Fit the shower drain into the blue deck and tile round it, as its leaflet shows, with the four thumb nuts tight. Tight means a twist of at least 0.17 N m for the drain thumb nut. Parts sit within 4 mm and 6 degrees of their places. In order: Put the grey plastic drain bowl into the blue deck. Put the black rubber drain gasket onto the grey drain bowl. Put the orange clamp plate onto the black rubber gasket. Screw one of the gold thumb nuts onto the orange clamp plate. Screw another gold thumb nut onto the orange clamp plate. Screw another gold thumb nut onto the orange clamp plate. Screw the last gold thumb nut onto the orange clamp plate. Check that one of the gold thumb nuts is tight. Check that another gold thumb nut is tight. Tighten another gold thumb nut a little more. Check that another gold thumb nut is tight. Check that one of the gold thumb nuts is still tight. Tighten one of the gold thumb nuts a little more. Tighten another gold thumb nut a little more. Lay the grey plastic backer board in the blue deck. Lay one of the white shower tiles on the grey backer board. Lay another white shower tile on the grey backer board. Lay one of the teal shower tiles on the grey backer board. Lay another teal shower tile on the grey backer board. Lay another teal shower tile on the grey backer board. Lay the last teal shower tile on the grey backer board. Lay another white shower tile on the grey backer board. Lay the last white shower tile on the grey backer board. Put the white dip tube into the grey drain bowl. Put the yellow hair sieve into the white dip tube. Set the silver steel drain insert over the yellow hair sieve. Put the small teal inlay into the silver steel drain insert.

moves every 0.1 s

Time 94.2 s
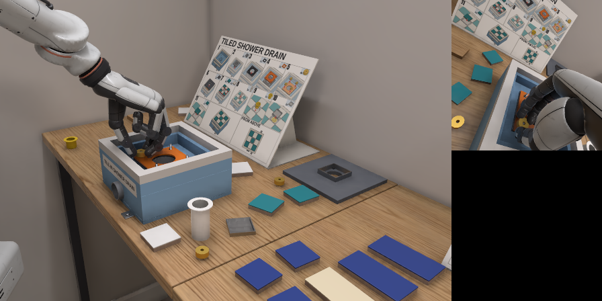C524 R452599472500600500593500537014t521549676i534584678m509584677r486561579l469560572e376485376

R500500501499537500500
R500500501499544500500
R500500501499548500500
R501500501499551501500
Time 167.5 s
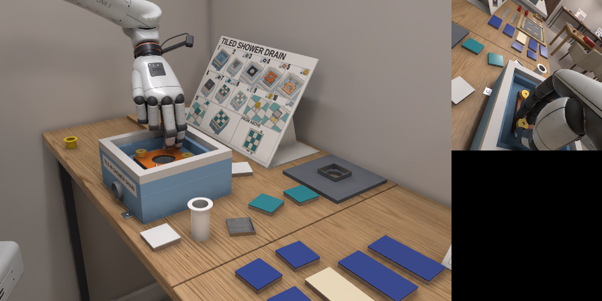C524 R468598483500600500526500403015t522548676i534584678m509584677r486561579l469559572e405502428

R500500499500556501500
R500500499500555501500
R500500499501556501500
R500500498501553501500
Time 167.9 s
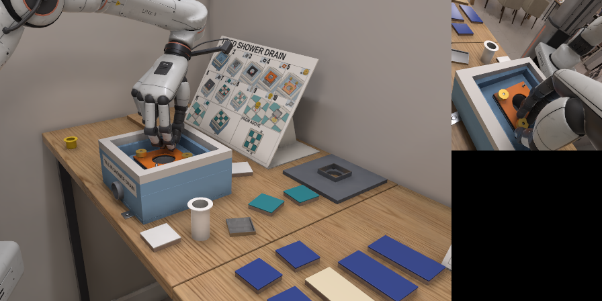C524 R468598483501600499446500416014t522548676i534584678m509584677r486561579l469559572e419514434

R500499498501549501500t500509498i499494498
R500498499501540501500t500506499i499496499m500497499
R500496499502522501500t500502500i500499500m500499500
R500495499t501500500i500501500m500501500
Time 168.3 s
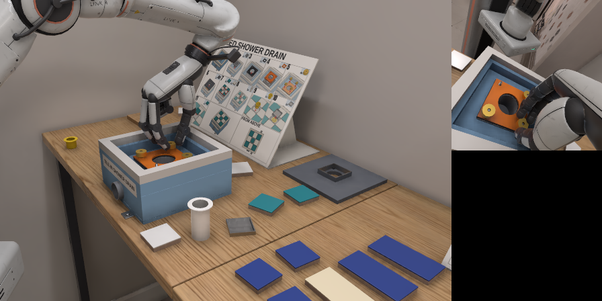C524 R468598483500600498409499458015t521548676i534584678m509584678r486561579l469559572e425515430

Rt501499500i500502500m500501500
R499497499501500500500t501498499m500502499
R499498499t500497500i500503500m500503500
hold
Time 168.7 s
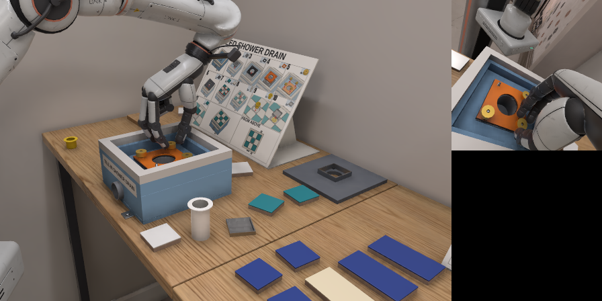C524 R468597483499600500409499459019t522546676i534586678m509586677r486561579l469559572e425514429

Ri500504500m500503501r500498505l501498504
R499498499500495500500t500498500l500498504
R499496499500478500500m500502500r500497510l501498508
R498495499500464500500t499499500m500501500r500499506l501499506
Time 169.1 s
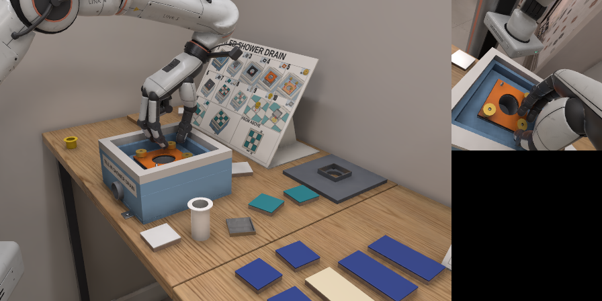C524 R469596483499600500416499446025t522544676i534590678m509589678r486559585l469557577e424515431

R497496500499455500500i499500500r500500505l500500504
R498499499499449499500r500500503l500500502
R498500500499444499500r500500503l500500503
R498500499499444499500l501499503
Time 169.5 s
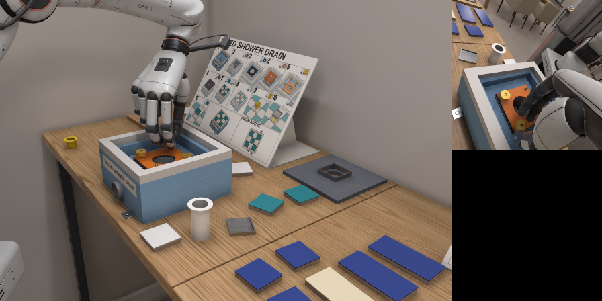C524 R468596483499600501475501403026t521543676i533590678m509590678r486558591l469556582e414510433

R499499499499444499500r500499502
R499499500499444499500r500499502
R498498500499445499500
R498498500500446499500
